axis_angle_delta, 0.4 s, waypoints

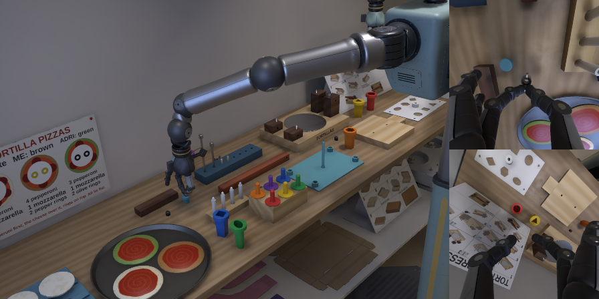R 476 -350 323, 0 -1 -100, -64 77 0, 25, tips 0 -22 144, 23 101 131, 0 21 146, -23 98 133. L 491 709 83, 8 0 -100, -99 12 -8, 0, tips 0 10 144, 23 -78 145, 0 -5 146, -23 -78 145. Base. Camera -651 1466 949, 68 -56 -47, -67 -74 -8

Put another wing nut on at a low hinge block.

right position: -0.1 0.0 0.0; rotation: 0.75 -0.67 -0.05 0.1; gripper: 2.6; thumb: 0.0 0.0 0.0; index: 0.0 0.3 -0.2; middle: 0.0 0.0 0.0; ring: 0.0 0.5 -0.5
left position: 1.1 -4.3 8.4; rotation: -0.74 -0.15 0.66 0.7; thumb: 0.0 -1.3 -0.6; index: 0.0 0.0 0.0; middle: 0.0 2.0 -1.1; ring: 0.0 0.1 0.0
base: 0.0 0.0 0.0
